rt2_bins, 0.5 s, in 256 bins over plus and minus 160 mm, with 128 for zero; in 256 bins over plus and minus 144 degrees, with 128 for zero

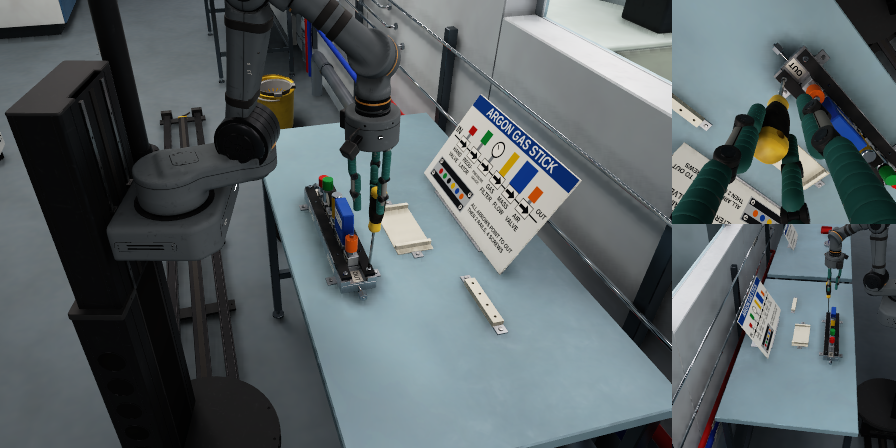R 444 17 222, 1 0 -100, -97 -23 -1, 37. Base. Camera 384 -911 846, -1 81 -59, 100 1 0

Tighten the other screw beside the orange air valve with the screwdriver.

0 128 128 128 128 128 130 198 128 128 128
